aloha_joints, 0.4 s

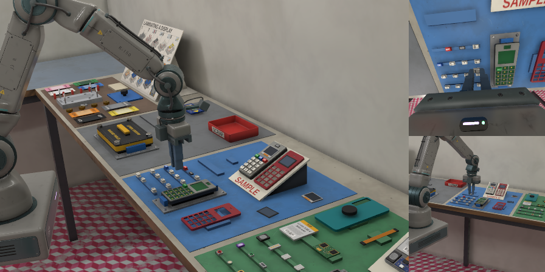R joints -14 22 -20 112 10 48 -28, 512 -14 66, 0 0 -100, 30 -95 0, 13. Torso joints 410. Base. Camera 404 -1283 631, 13 92 -36, 98 -17 -7
[-0.250, 0.381, -0.341, 1.955, 0.171, 0.834, -0.492, 0.12, 0.410, 0.000, 0.000, 0.000]

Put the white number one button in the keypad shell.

[-0.120, 0.400, -0.350, 1.971, 0.185, 0.803, -0.642, 0.10, 0.410, 0.000, 0.000, 0.000]
